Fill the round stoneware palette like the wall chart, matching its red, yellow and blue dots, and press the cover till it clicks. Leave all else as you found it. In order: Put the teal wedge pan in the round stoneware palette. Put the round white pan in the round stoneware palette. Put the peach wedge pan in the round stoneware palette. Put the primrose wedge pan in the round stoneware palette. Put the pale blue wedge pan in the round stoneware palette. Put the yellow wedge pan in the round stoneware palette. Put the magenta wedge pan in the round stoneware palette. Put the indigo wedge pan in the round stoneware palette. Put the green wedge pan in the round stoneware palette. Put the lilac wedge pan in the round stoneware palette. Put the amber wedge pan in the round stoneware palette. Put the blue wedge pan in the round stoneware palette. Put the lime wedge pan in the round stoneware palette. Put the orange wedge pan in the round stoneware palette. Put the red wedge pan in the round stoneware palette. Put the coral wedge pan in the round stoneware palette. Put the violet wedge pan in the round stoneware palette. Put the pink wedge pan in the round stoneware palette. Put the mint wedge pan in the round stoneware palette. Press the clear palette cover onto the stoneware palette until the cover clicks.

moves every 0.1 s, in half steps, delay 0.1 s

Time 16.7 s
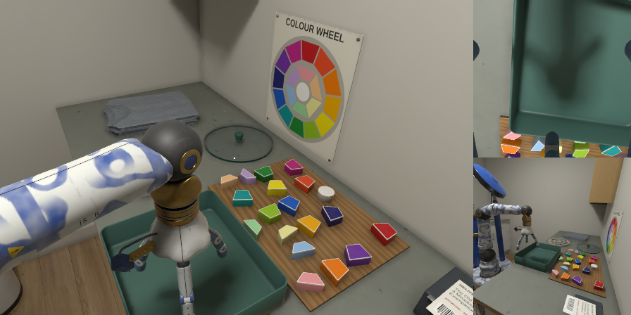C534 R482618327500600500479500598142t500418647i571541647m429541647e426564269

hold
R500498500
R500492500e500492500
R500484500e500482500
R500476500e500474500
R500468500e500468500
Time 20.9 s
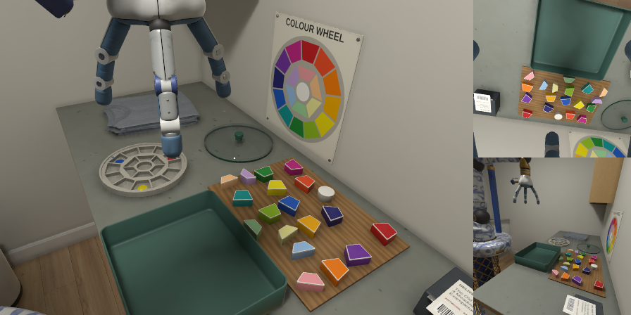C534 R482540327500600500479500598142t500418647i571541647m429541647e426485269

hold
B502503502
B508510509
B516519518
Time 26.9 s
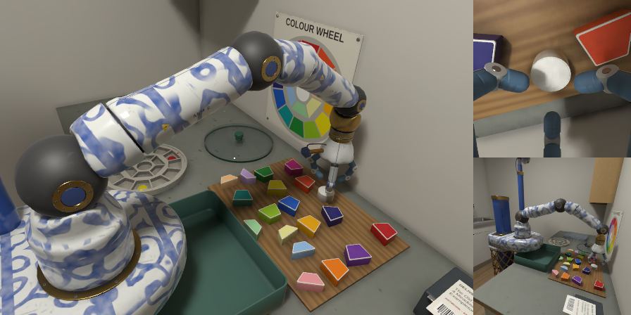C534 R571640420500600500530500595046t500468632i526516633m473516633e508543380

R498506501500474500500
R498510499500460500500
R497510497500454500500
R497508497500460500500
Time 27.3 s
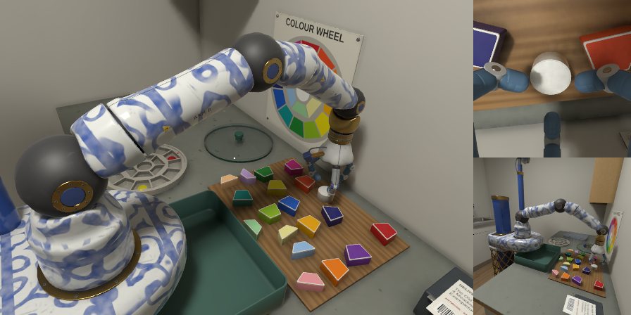C534 R570642420500600500509500600047t500468632i527516633m473516633e509544379

R499504498500474500500
R500502500500488500500
hold
hold
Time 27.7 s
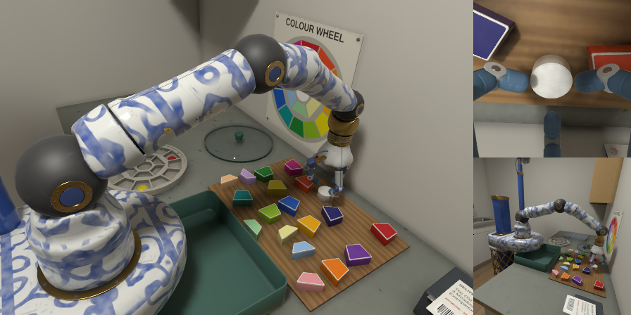C534 R570643419500600500493500600047t500468632i527516633m473516633e510544378

R499512498500498500500
R499524498
R500524500
R500516500t500502500i498499500m502498500
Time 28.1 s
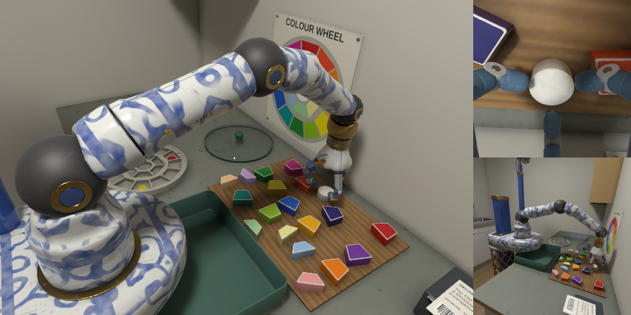C534 R570646419500600500492500600047t500468632i527516633m473516633e510545378

R500510500t500504500i496498500m504497500
Rt500504500m504497500
Ri496497500m505498500
Ri499500500m501500500
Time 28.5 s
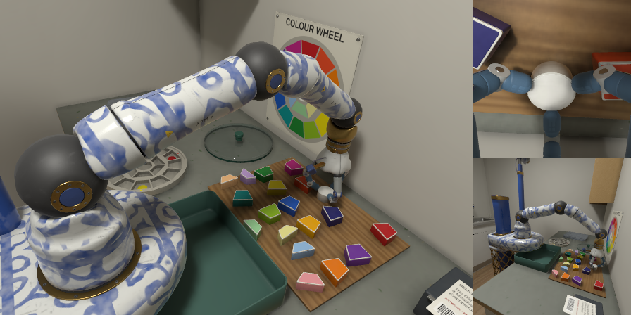C534 R570648419500600500492500600041t500471633i524514633m476514633e511547379

Rt500503499i497498498m503498498
Rt500505498i495497497m505497497
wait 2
R500498500t500505498i495497497m506497497
R500490500t500506498i494496497
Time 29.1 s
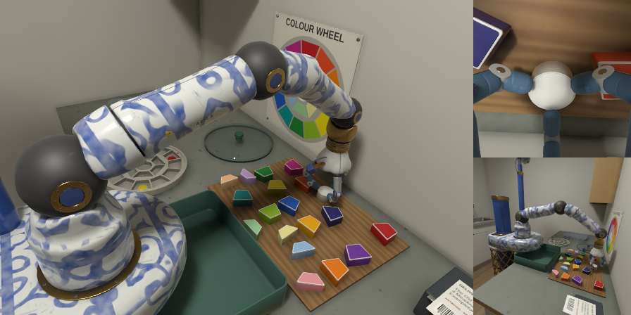C534 R570648419500600500492500600039t500472633i524514632m477513632e511547379

R500478500
R499468498t500504498i495497498m505497498
R499462498
R500462500
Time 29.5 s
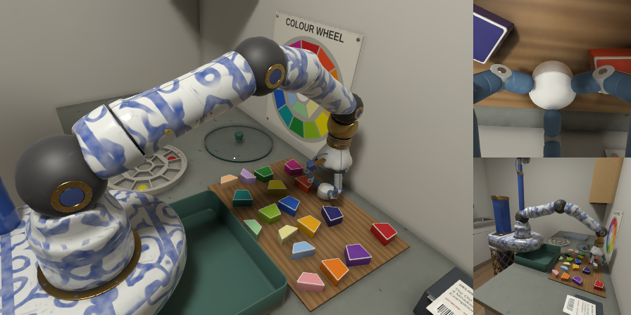C534 R570644419500600500492500600039t500472633i524514633m477514632e510544378

R500476500500498500500i494497497
R500490500t500505498i493496497m506496497
R500498500500500500500t500506497i493496496m507496496
Ri492495496
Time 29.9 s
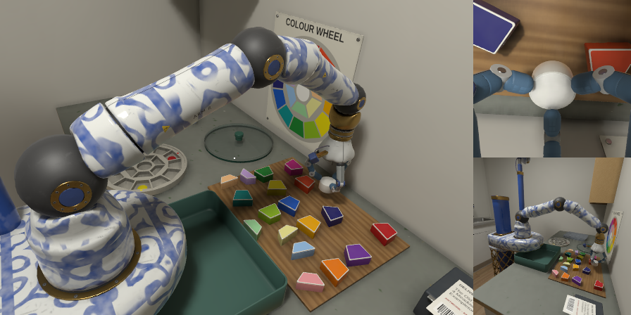C534 R570639419500600500491500600039t500472633i524514633m477514633e509541377

R498498501
R482492503
R461484508
R426480516
R394482524
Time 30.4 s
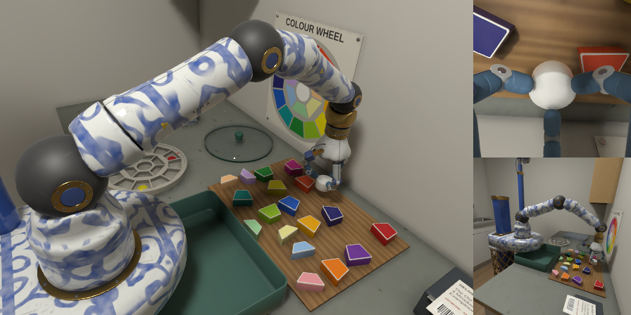C534 R566637420500600500491500600039t500472633i524514633m477514633e507537378

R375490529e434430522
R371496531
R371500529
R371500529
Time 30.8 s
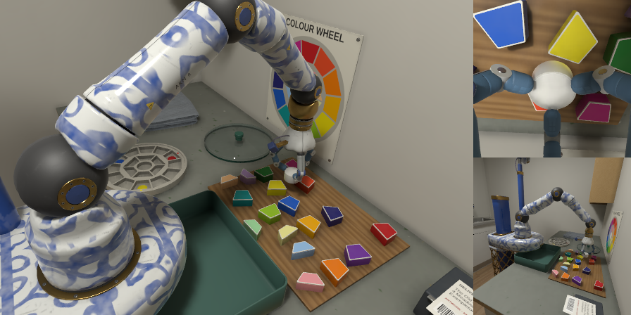C534 R542635426501600500491500600039t500472633i524514633m477514633e494523382

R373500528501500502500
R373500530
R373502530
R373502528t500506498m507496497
